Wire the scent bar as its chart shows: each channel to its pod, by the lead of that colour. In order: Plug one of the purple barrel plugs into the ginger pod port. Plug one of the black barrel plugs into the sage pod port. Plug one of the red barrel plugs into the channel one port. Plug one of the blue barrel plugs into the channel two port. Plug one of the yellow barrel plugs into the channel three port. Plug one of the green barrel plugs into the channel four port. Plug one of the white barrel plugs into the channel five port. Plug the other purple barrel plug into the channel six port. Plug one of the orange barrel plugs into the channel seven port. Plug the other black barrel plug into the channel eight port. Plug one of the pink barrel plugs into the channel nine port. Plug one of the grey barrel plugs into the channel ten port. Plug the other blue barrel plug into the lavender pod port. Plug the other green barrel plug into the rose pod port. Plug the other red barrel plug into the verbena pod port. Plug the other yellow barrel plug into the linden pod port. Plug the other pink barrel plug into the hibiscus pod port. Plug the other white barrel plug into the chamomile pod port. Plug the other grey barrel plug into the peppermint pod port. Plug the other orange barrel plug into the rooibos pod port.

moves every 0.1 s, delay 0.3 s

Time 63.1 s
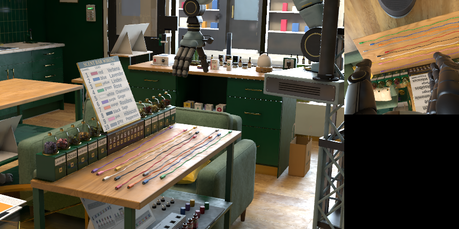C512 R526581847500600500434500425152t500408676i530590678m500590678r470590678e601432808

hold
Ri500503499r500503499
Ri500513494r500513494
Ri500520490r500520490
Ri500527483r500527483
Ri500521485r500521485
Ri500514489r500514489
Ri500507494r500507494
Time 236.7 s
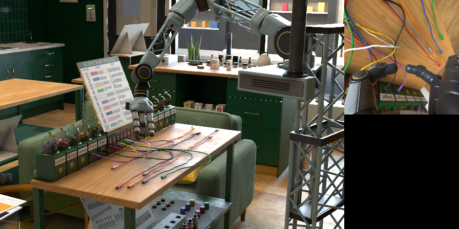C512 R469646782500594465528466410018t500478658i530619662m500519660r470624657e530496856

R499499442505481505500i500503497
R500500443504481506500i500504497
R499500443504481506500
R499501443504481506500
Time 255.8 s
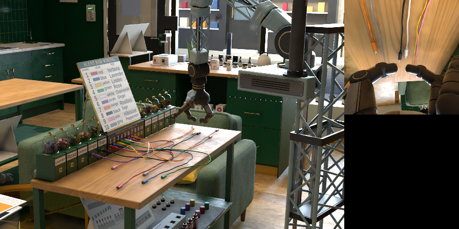C512 R536653899502598520411493545017t500479658i530624658m500519660r470624657e541474853

R506525510500503500500t500506497i500501499m500490495r500497502
R505522507t500499500i500503497m500500501r500500499
R502518503t500500501i500504496r500503497
R501513500m500506503r500506494
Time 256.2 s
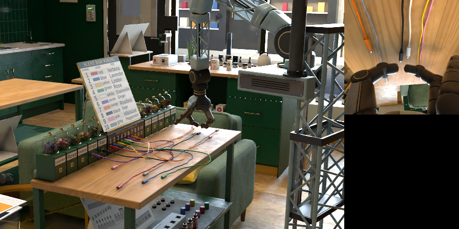C512 R539663904504598520413493549008t500482657i530622660m500513658r470621661e540483860

R501506496
R501502492
R503500490
R505500491
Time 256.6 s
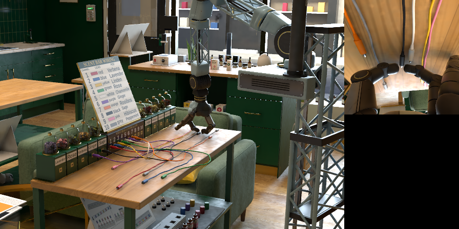C512 R539669904504598520413494550011t500482658i530621660m500516660r470619662e539488863

R507500494
R507500496
R504500497
R500499497
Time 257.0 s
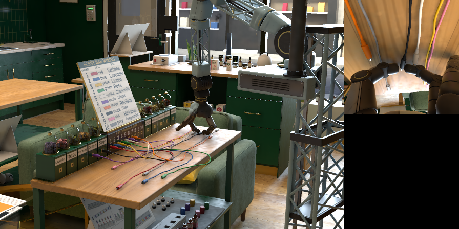C512 R541669901504598520413493550011t500482658i530621660m500516660r470619662e539488862

R496500496
R493500494
R492500493
R493500493
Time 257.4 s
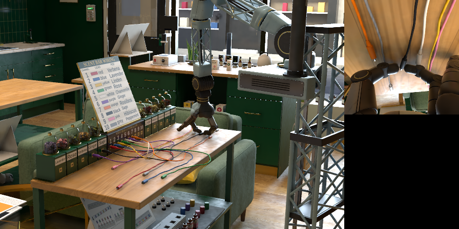C512 R542669900504598520413493550011t500482658i530621660m500516660r470619662e539487862

R495500496
R498501498
R499504500
R501506500
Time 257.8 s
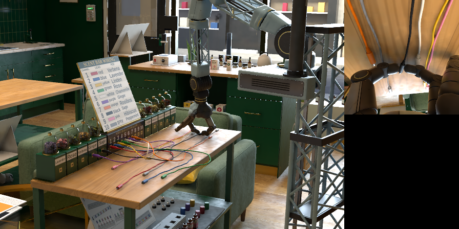C512 R539669897504598520413493550011t500482658i530621660m500516660r470619662e537487860

hold
R500505500m500502502
Rm500503503
hold
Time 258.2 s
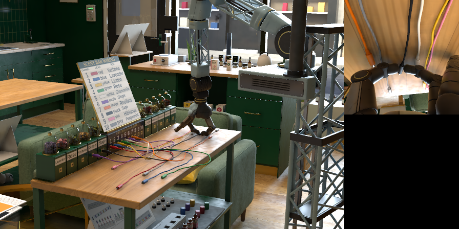C512 R539669897503598520414492550009t500482657i530621660m500514658r470619662e537488860

Rt500499501
Rt500503501i500503497m500499502
R499505498t500505501m500497502
hold
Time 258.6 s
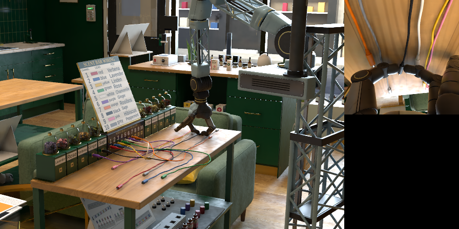C512 R539669897503598521414492550009t500482657i530621660m500515659r470619662e537488860

R499505498t500500499m500501501
Rt500503498i500502498m500495498r500504496
Rt500504497i500501499m500494497r500502498
Ri500500499r500501499
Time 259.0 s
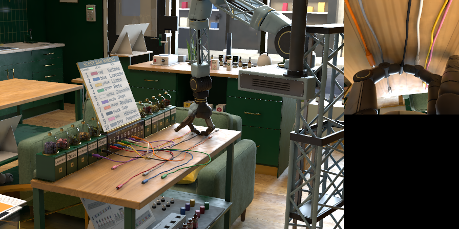C512 R539669897503598521414492550006t500485658i530620661m500513660r470619662e537487860

Rt500504498i500500499
R500503499i500501499m500494498r500502498
R500500498t500505498m500493498
R500496499i500503497m500492497r500503498
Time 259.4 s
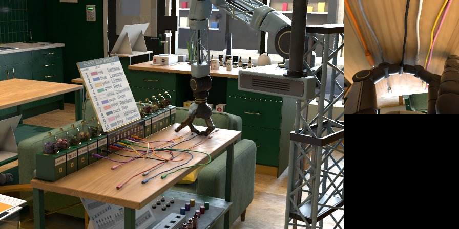C512 R539669897503598521414492550005t500485658i530617664m500513659r470616664e537488860

R500492499
R500487500t500506497i500503498m500490495r500503497
R501483500t500507496i500502498r500500499
R501482500i500499500m500489494r500497502
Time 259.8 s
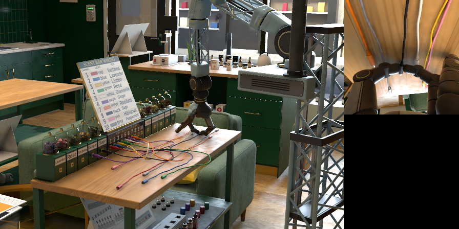C512 R538667897503598520413493550005t500485658i530613666m500513660r470615665e537486859

R500483500t500508496i500497502m500488494r500498502
R500488500i500499501r500499501
Ri500501499
Ri500501499m500488493r500499501
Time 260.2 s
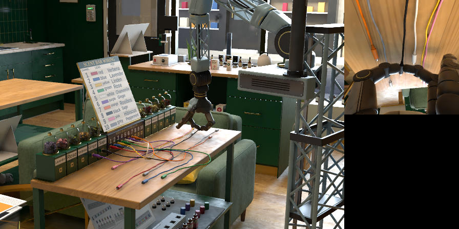C512 R539661896504598520413493550004t500485658i530608670m500513660r470609669e538480855

hold
hold
R499489499500497501500
R497478498500494502500
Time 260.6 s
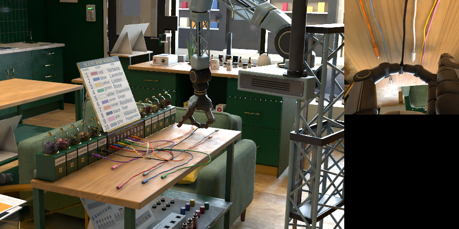C512 R539659897504598520413493550004t500485658i530604673m500513660r470609670e539479855

R495467497501489503500t500508495m500487492r500499500
R493465496501485504500t500510494m500484491
R489465494501482505500t500512493m500482489r500498501
R487467492501481505500t500513492m500480487r500494503
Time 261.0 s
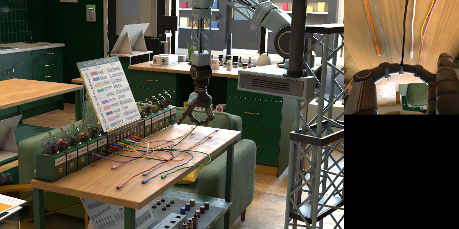C512 R537652896500598521410491542004t500485658i530603673m500513660r470608670e543472854

R482471489500481505500t500514491m500479486
R478477486500481505500i500506496m500478486
R474485484499481505500r500496502
R472491482499481506500t500515491m500477485r500496502
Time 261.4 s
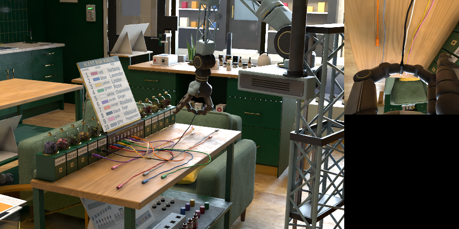C512 R532638892488597521403484518004t500486658i530603673m500513660r470603673e556459854

R471497480498482506500t500515490m500476484
R471500479498482506500
R472504478498481505500t500516490m500475483r500498501e516510526
R473506476497481505500e516513528
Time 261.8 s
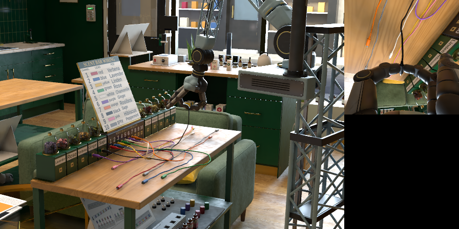C512 R520634885477596515403477492004t500486658i530605672m500513660r470599675e563456857

R475508476497481505500t500516489i500503498m500474482r500497501
R475508476497481506500
R476510475496481505500
R476511476496482505500
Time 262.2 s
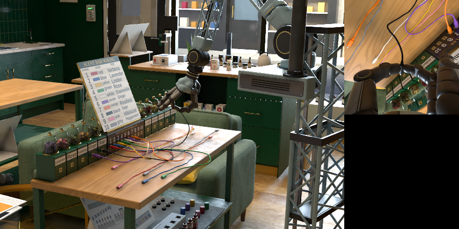C512 R509636876468595505410471468004t500486658i530605672m500513660r470596676e567460865

R476513476496482505500
R477514474495481505500
R476514476495481504500
R476514478495481504500
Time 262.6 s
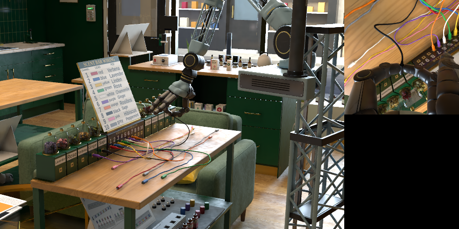C512 R499640865462592492423464447004t500486658i530606672m500513660r470595676e570469876

R474516479495481504500
R474518481494482503500
R473520484494482503500
R472521487495482503500
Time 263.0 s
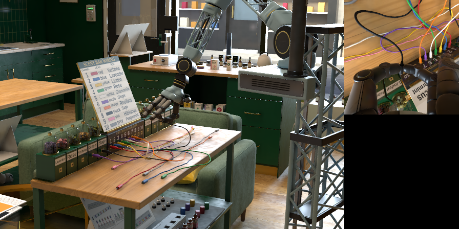C512 R489645856462590477441457431004t500486658i530606672m500513660r470595676e572483888

R471522489495484502500
R471522492496487502500
R476520494497492501500
R482516496499496501500
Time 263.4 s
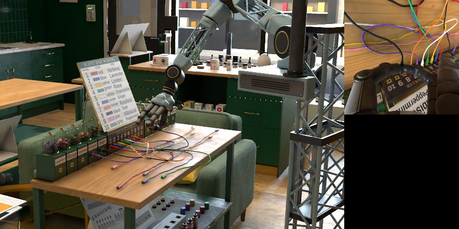C512 R478653850467586462461451422004t500486658i530606672m500513660r470595676e573505898

R490508498t500515490i500502499m500476484r500499500
R496503499t500512493i500501500m500481488r500497501
Rt500508495i500499500m500486492r500496502
Ri500499500r500498501
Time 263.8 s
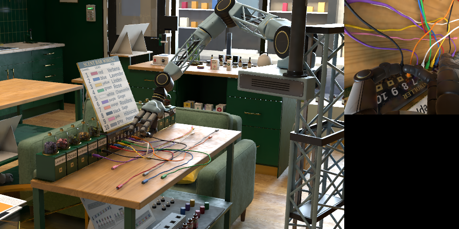C512 R471660848470585457468449420004t500486658i530606672m500513660r470594676e569517900

Ri500501499m500487492r500501500
Ri500506496r500515493
Ri500506496r500516492
Ri500506496r500515491
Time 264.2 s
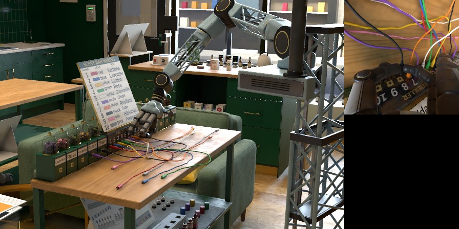C512 R470660848469585457468449420004t500486658i530601675m500513660r470592678e569517900

Ri500506496r500515490
Rr500514490
Rr500513490
Ri500506496r500510492
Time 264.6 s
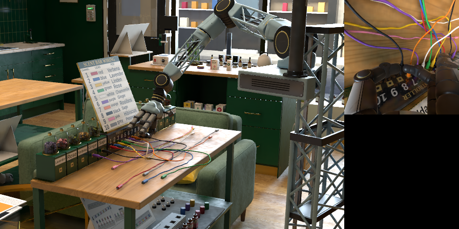C512 R470660848469585457468449420004t500486658i530602674m500513660r470611667e569517900

Ri500506496
hold
hold
R496500503499499500500
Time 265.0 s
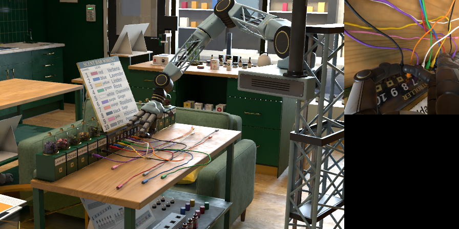C512 R470660848469585457468449420004t500486658i530604673m500513660r470626656e569517900

R491499505499499499500
R491500505
R494499502
R497500501
R497500502
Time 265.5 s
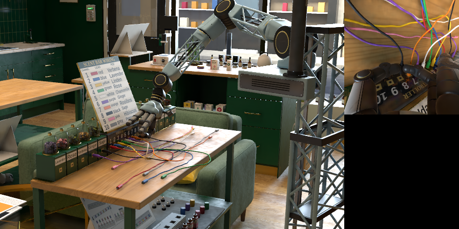C512 R469660849470585456468448421004t500486658i530604673m500513660r470626656e569519900

R497500502
R497500501
R498499501
hold
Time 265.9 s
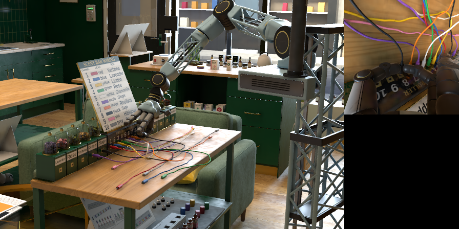C512 R467660850471585456468448421004t500486658i530604673m500513660r470626656e568520900

hold
Rt500504498i500520485m500495497r500497502
R499499501500499499500t500507496i500516488m500489494r500494505
Rt500512493i500509493m500482489r500493506
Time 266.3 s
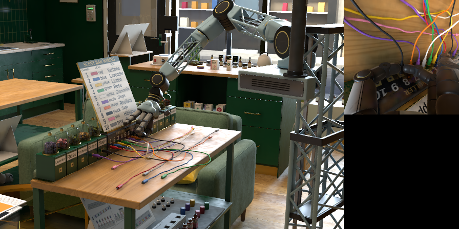C512 R466660850471585456468448421004t500486658i530604673m500513660r470626656e568520900

Rt500515490i500497502m500477485r500492506
Rt500516489i500492506m500475483r500492506
Rt500517489i500492506r500492506
R498500500i500492505m500474482r500492505
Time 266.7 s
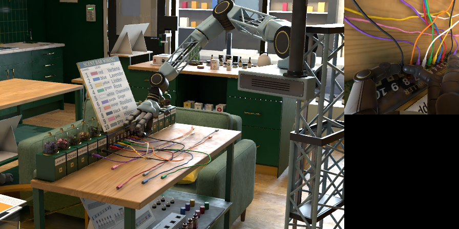C512 R466660850472585456468449420004t500486659i530618663m500513660r470620661e567520899

R498500501500499500500i500493505r500492505
R497500501i500493504r500492505
R495500502500499500500
R493500502500499500500i500499500r500492505
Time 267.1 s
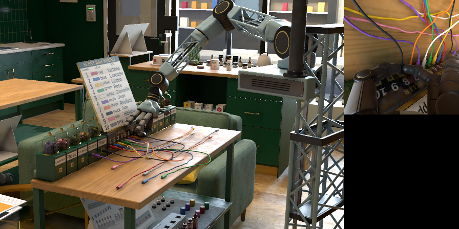C512 R466660850472585456468448420004t500486659i530609669m500513661r470615664e567520899

R492500503500499500500t500517488i500498501
R490500504501499500500i500496502
R489500504
R488500504
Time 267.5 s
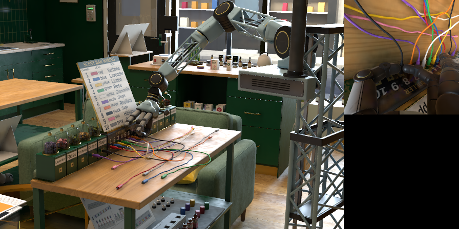C512 R466660851473585454471447420004t500486659i530603673m500512661r470614665e568523900

R488500504i500498501
R490499503501501499500
hold
R496499501
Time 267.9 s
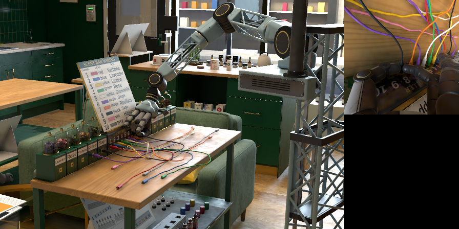C512 R464660851473584454472447420004t500486659i530599675m500512661r470615664e567524900

R498499500
R500500499
R502500498
R500500499
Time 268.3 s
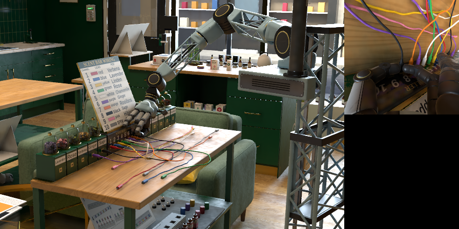C512 R464660851473584454473447420004t500485659i530598675m500512661r470615664e568524900

R498500500
R496500501
R495500501
R496500501
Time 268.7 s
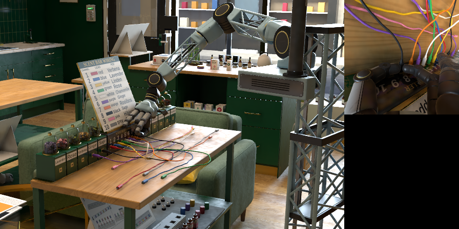C512 R464660851472584454473447420003t500485659i530598675m500512661r470615664e568524900

hold
R497500501
hold
hold
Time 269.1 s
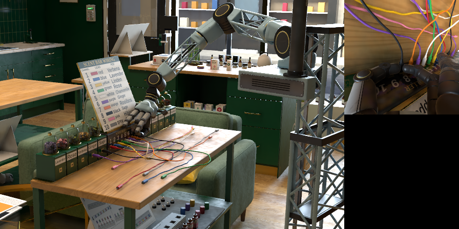C512 R464660851473584454473447420003t500485659i530598675m500512661r470615664e568524900

R496500501
R494500502
R493500502
R492500503
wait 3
R493500502
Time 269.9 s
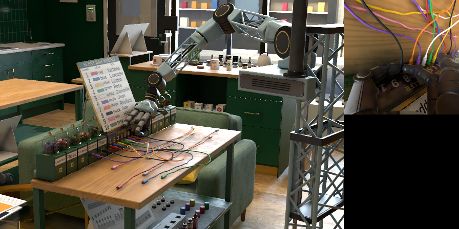C512 R464660851473584454473447419003t500485659i530598675m500512661r470615664e567524900

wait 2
R495500502t500509494m500486492r500496503
R496500501t500499500m500499500r500500501
Rm500501500r500499500
Rt500499500r500500499
Rt500499500m500502500r500501499
R497499502t500498500r500499501
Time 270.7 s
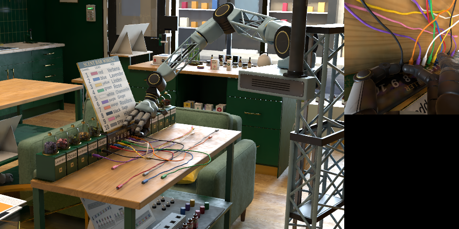C512 R464660851472584454473447419004t500485659i530598675m500512661r470615664e568524900

R499496503t500494500i500502499m500505500r500500501
R501491505t500492499i500514492m500506499r500502498
R505487507t500492499i500520487r500506496
R510484507t500495499i500519487m500502500r500508494
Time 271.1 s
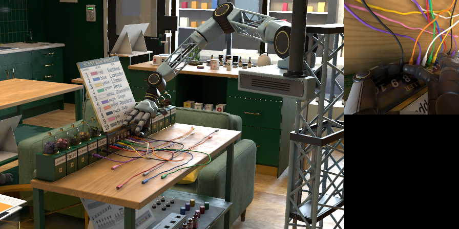C512 R464659851473585454473448419009t500483659i530598675m500515661r470615664e567523900

R514484506t500497499i500513490r500507494
R514486504t500501500i500508493r500503497
R509491502t500503500r500502498
R504497500
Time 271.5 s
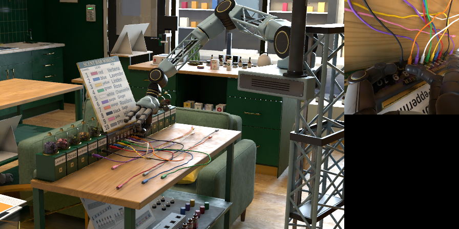C512 R466655854473585455472448419020t500476658i530618663m500519660r470622659e570519900

Ri500502499
hold
hold
R497505497500501500500t500503500m500498500
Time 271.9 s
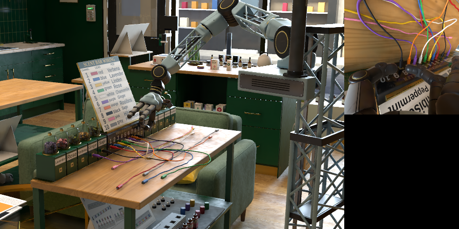C512 R470652854473585455471448419018t500478658i530624657m500519660r470624657e573515901

R493512493500503500500t500503499i500498502m500494497r500498502
R490517490499505500500t500501500i500500499m500498500r500501500
R490518490499506500500t500501499i500500499m500497499r500500501
R493515492500504501500t500505497i500497502m500491496r500496504
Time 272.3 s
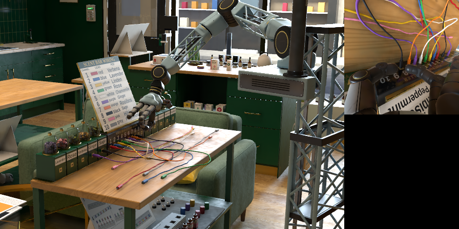C512 R468654853472585455470448420014t500480658i530624657m500517660r470624657e571517901

R495511494t500499500i500503497m500499500r500499500
R498506496t500500501i500505496m500503502r500501499
Rt500499502i500505496m500506503
Ri500505496r500501499
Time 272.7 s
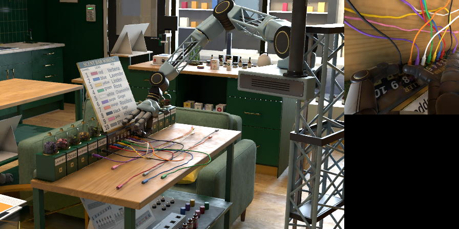C512 R465660850470585456466447422005t500482656i530618663m500511657r470622659e567520899

hold
hold
Rt500504500m500496500
Rt500506500i500502498m500495500
Rt500501500m500495500
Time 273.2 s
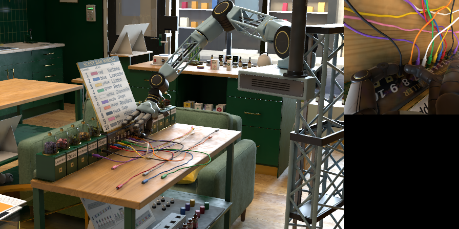C512 R465660849470585456466447422012t500481658i530623659m500516660r470624657e567521899

Rt500499500m500498500
Rt500502498i500501499m500495497r500498502
Ri500499500r500496504
Rt500504498r500495504
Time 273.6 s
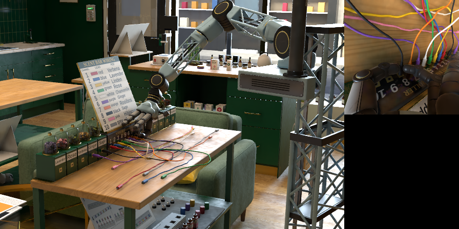C512 R465660850470585456466448422007t500483658i530622659m500513661r470624657e567521899

Ri500500499r500495504
Ri500503498
Rr500496504
Rt500504498i500504497m500496498r500495504
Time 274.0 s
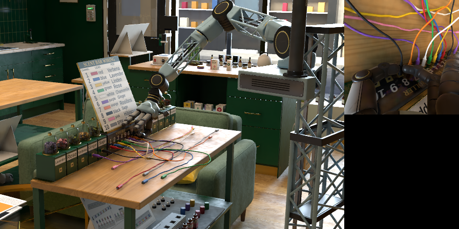C512 R465660850469585456466447422005t500484658i530617664m500512659r470622659e567521899

hold
Rt500505497i500500499m500494497r500498501
Rt500506497i500499501m500493497r500501499
Ri500498501r500501499
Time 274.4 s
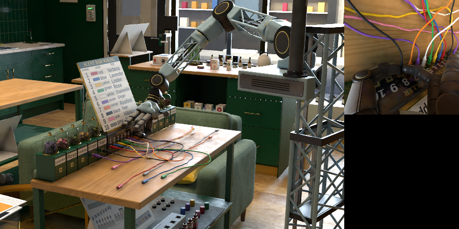C512 R465660850469584456467447422005t500484658i530619662m500512659r470618663e567521900

Rt500507497i500495503m500492496
Rt500508496i500498502m500491495r500499500
R499501500500500498500m500490495
R499499501499498495500
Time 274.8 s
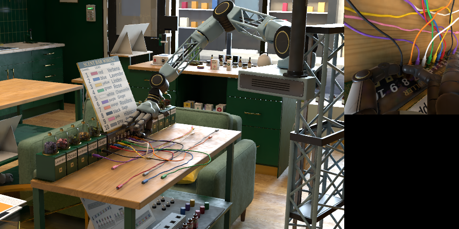C512 R465660849469584456467447422005t500484658i530614666m500512660r470617663e567521900

R499498502497497493500t500509495i500503498m500488494r500499501
R499499501498498494500
Rt500510494i500500499m500487492r500498501
R497500501
